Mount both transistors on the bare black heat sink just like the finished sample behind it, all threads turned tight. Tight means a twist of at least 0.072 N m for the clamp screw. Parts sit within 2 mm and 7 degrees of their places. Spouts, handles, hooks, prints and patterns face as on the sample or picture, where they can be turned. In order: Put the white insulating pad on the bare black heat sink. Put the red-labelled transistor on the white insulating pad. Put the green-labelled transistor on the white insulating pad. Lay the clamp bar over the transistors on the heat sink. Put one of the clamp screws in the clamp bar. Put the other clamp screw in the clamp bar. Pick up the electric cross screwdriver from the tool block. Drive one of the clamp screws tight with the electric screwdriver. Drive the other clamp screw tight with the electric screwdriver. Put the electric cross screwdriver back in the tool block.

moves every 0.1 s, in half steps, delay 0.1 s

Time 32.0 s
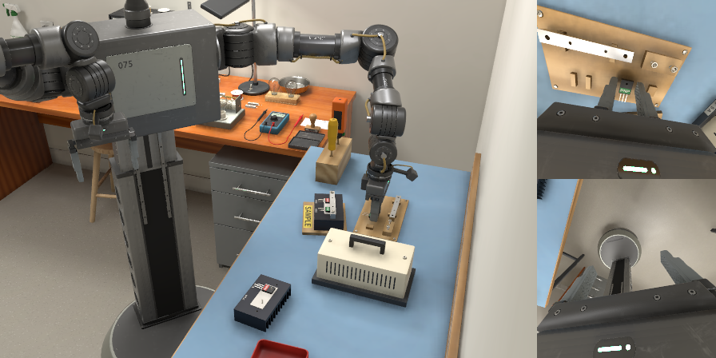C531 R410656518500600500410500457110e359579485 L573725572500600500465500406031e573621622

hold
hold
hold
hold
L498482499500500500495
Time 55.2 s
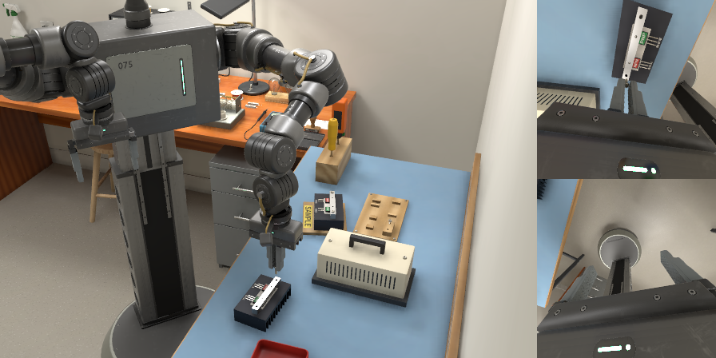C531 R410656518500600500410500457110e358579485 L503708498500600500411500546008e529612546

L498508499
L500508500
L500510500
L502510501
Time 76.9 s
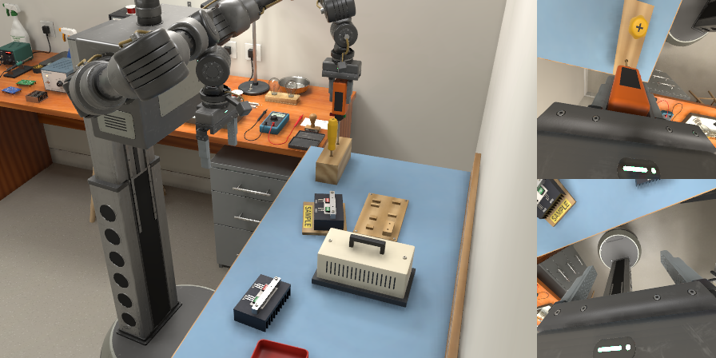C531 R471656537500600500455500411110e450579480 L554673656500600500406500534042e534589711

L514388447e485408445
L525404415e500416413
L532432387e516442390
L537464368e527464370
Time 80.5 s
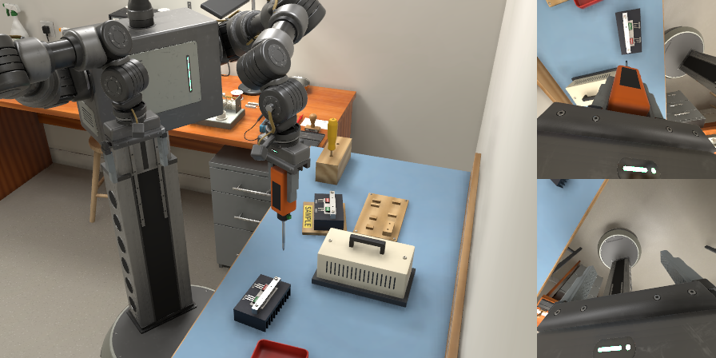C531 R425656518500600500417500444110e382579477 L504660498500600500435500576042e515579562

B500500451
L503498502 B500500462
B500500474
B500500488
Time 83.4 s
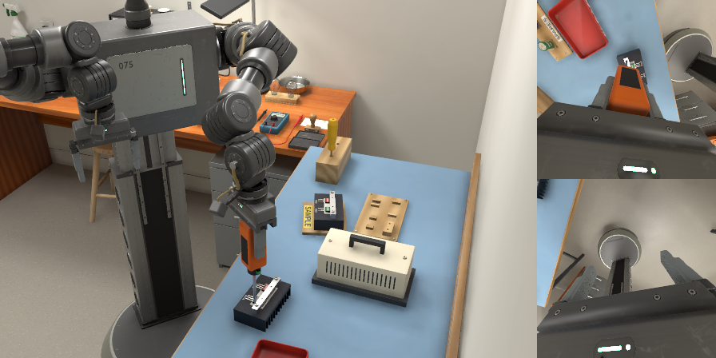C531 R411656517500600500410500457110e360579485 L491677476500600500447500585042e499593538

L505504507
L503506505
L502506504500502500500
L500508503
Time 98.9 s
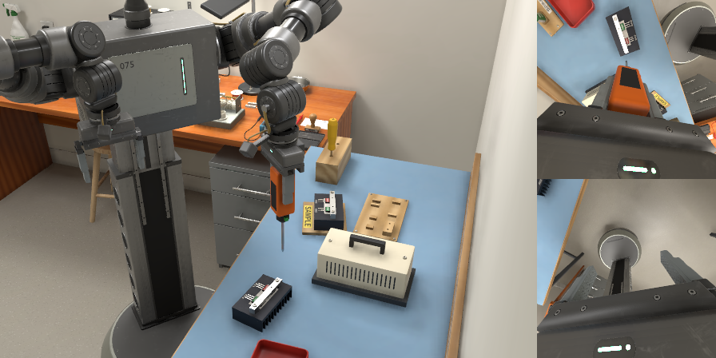C531 R415656517500600500412500452110e364579483 L508661502501600500457501590042e525575559

R505498504 B500500559
R503500502 B500500567
L500496503 B500500573
B500500575
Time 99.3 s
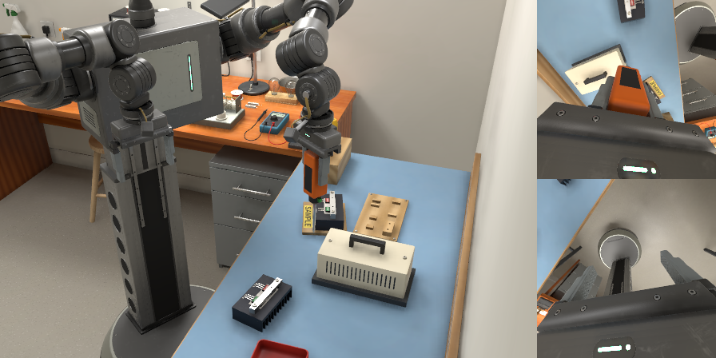C531 R436656520500600500424500435110e395579475 L531661525501600500439501579042e535575586

R500498503 B500500576
B500500575
B500500571
B500500565
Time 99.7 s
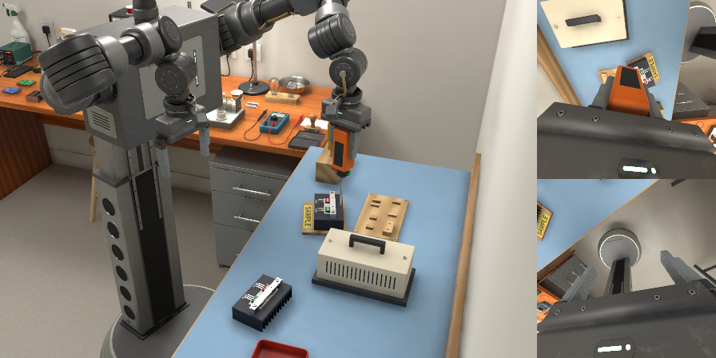C531 R455656527500600500439500421110e419579475 L546661550501600500424501565042e538575608

B500500558
B500500548
R497500498 B500500537
R497500498 L497498498 B500500524
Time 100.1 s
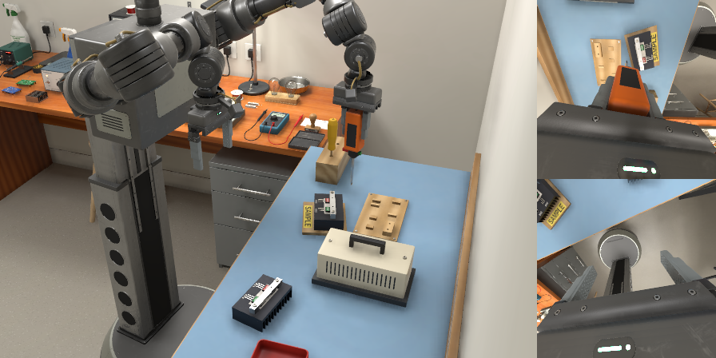C531 R468655535500600500452500412110e444579478 L555661573501600500415501552042e537575630

L498498496 B500500511
R495500496 L497496495
L497496495
hold
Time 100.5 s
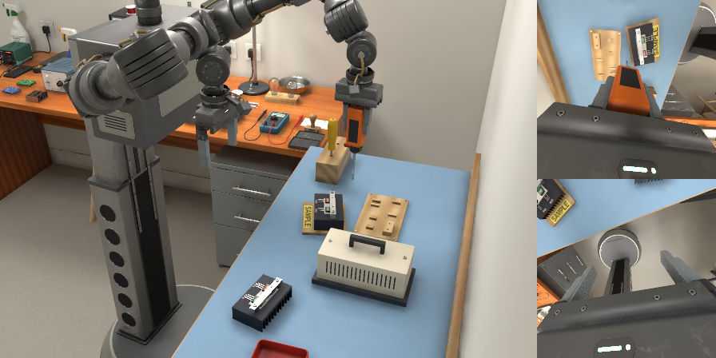C531 R470656537500600500455500411110e450579480 L556661577501600500413501549042e536575635

hold
hold
hold
hold
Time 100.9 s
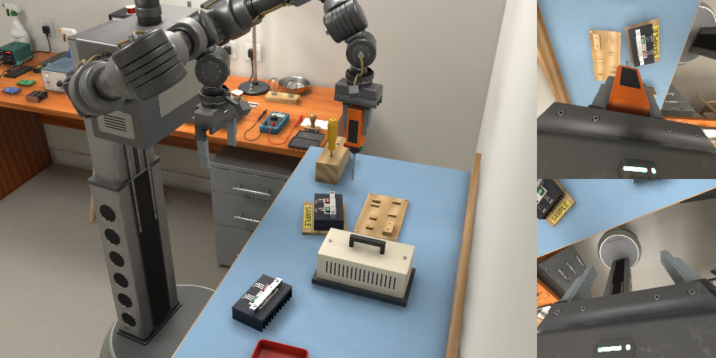C531 R470656537500600500455500411110e449579479 L556661577501600500413501549042e536575635

hold
L499482502
L499468507
L502464532
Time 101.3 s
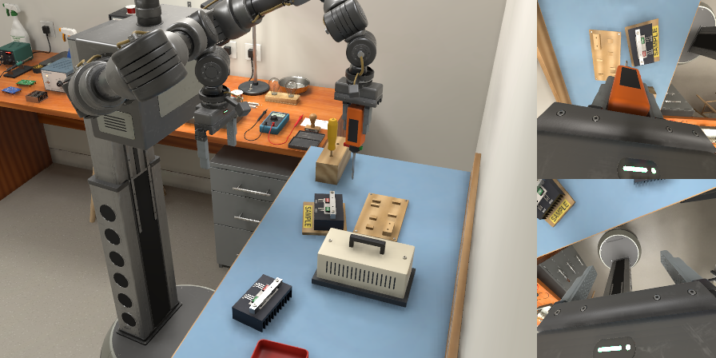C531 R470656536500600500455500411110e449579479 L556659577501600500413501550042e536575635

L504474565500498500500
L510484600500496500500
L512492622500494500500
L512496632500492500500
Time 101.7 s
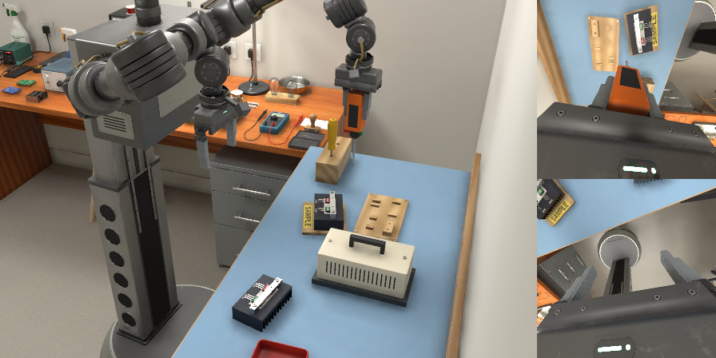C531 R470656536500600500455500411110e449579479 L557655591501600500412501548042e537571646

L507496631502492501500
L502496629502490501500
L496496627502490501500e489502622
L492498629500490500500e481504623
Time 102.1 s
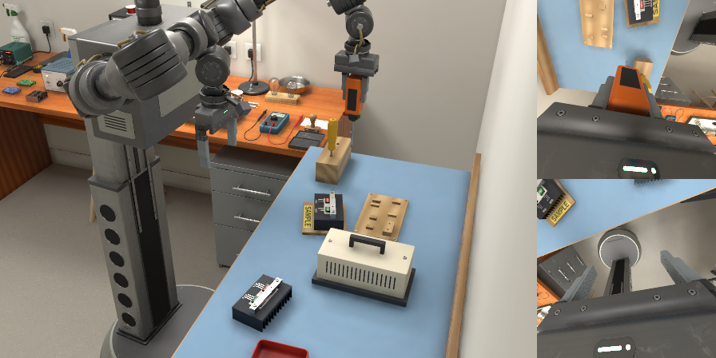C531 R470656537500600500455500411110e449579479 L559655616501600500410501543042e539571670

L488500631500490500500e474510622
L483506630502492501500e471520620
L481518623502492501500e471530613
L483544604502492501500e479542593
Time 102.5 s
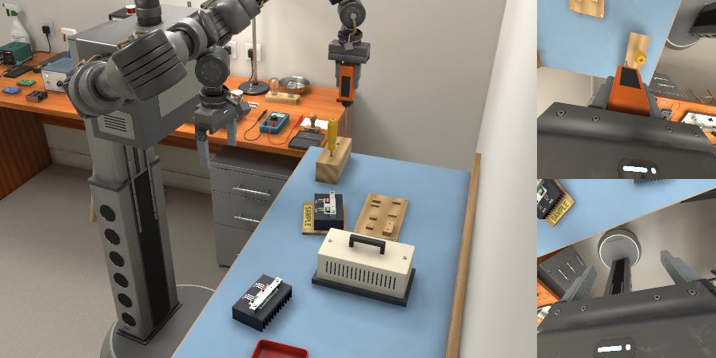C531 R470656537500600500455500411110e449579479 L556656642501600500407501537042e534573695

L488568580e489552571
L493574548e502548540
L495562522500498500500e507538521
L498540506e508522506
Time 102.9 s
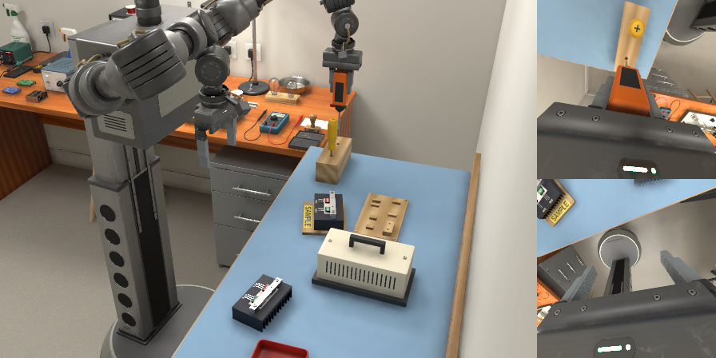C531 R470655537500600500455500411110e449579479 L554669656500600500406500534042e532583710

L498522499
L498506499
hold
hold
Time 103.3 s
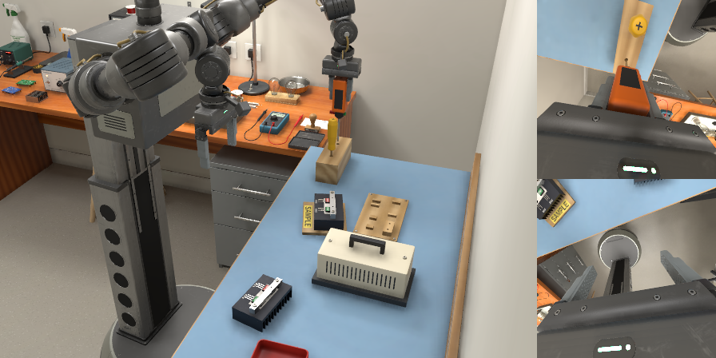C531 R470656537500600500455500411110e450579479 L554673656500600500406500534042e533586711

hold
L500506497
L500514497
L500522497
L501524498
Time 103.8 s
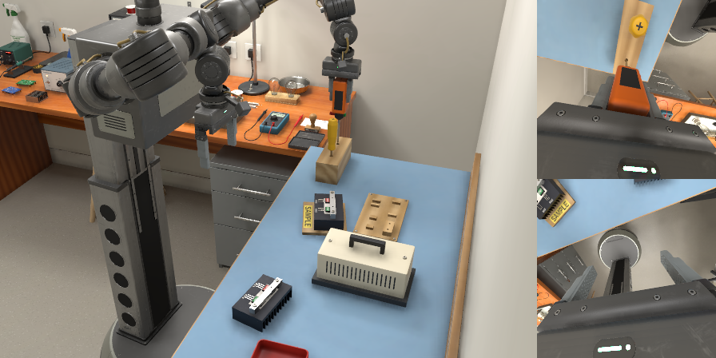C531 R470656537500600500455500411110e450579479 L554675656500600500406500534042e534587710

L500538500
L500552500
L500556500
L500550500e513540500
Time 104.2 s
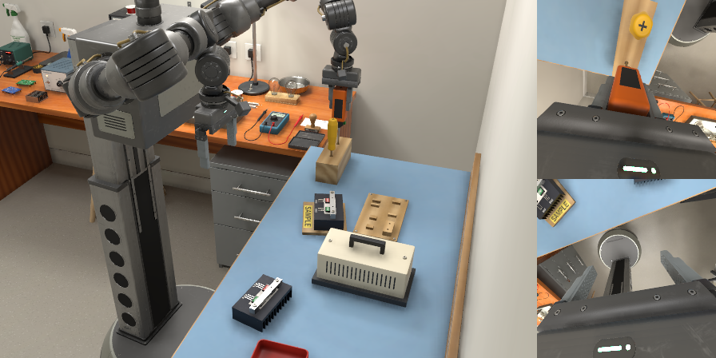C531 R470656537500600500455500411110e450579479 L554683656500600500406500534042e536591709

L497534500
L497520500500500500512
hold
L500500500
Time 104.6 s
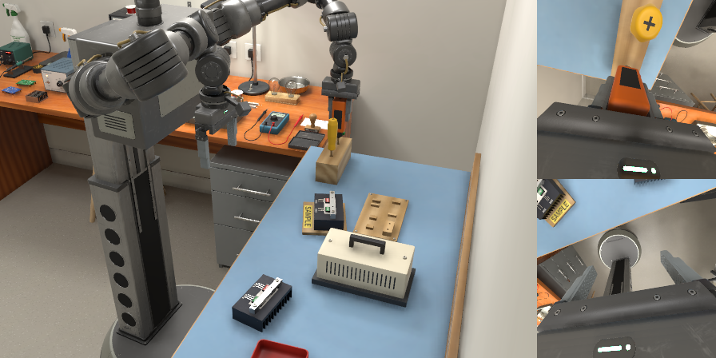C531 R470656537500600500455500411110e449579479 L554691656500600500406500534042e538597709

hold
hold
hold
L499480502
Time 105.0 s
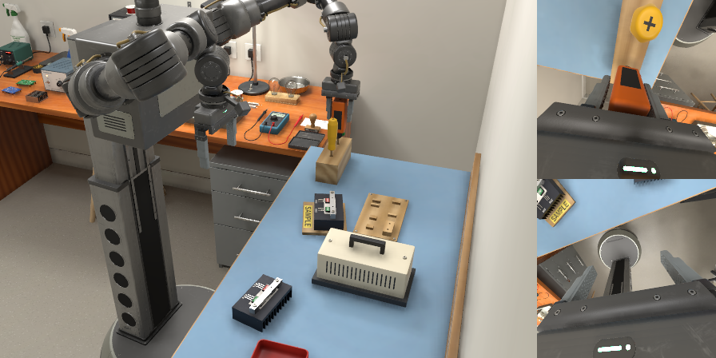C531 R470656537500600500455500411110e449579479 L554691656500600500406500534054e538597709

L497456500500500500540
L498430499500500500540
L498414499500500500540
L490404500500500500540
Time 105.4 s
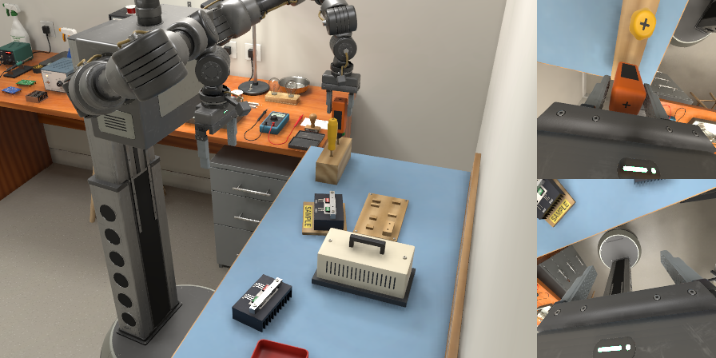C531 R470656537500600500455500411110e449579479 L554681656500600500406500534068e535591711

L479406501500500500535e470440509
L453418504e463438511
L431436506e462450518
L430460508502500501500
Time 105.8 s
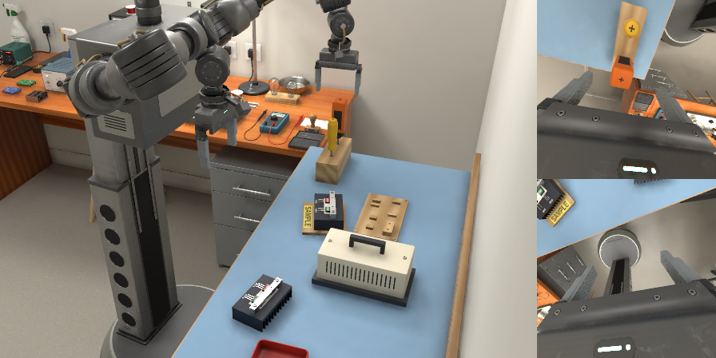C531 R470656537500600500455500411110e449579479 L550665656501600499406501534110e530583713

L448476504
L472490503
hold
hold
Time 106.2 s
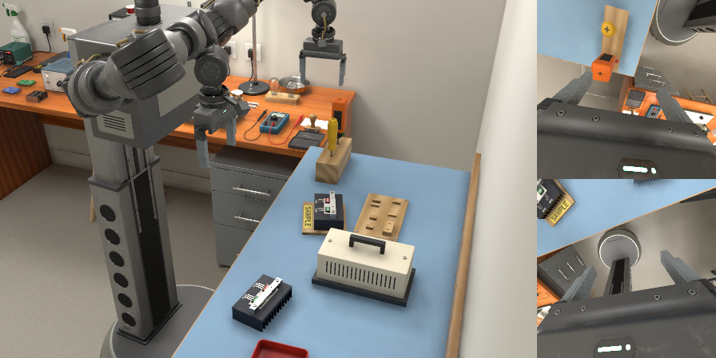C531 R470655537500600500455500411110e449579479 L539659657501600500406501534110e526579716

hold
hold
hold
hold
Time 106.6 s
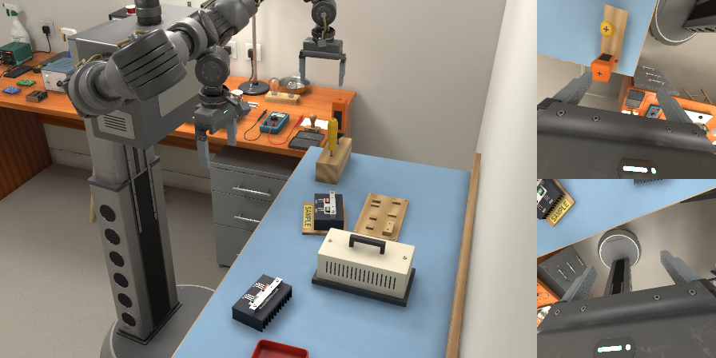C531 R470656537500600500455500411110e449579479 L539659657500600500406500534110e526579716

hold
hold
hold
hold
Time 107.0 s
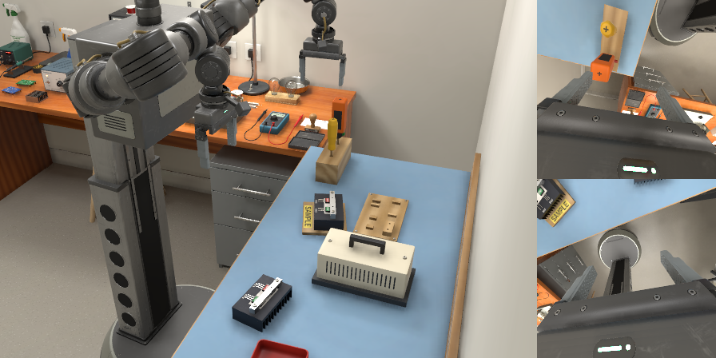C531 R470656537500600500455500411110e449579479 L539659657500600500406500534110e526579716

hold
hold
hold
hold
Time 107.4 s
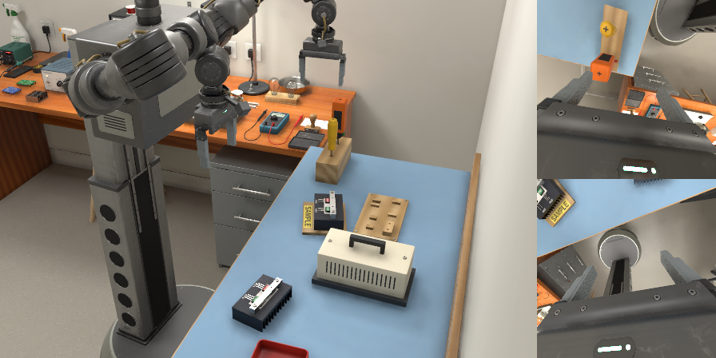C531 R470656537500600500455500411110e449579479 L539659657500600500406500534110e526579716

hold
hold
hold
hold
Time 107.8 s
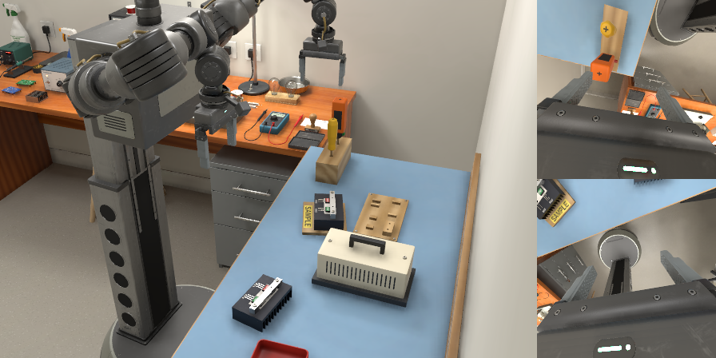C531 R470656537500600500455500411110e449579479 L539659657500600500406500534110e526579716

done
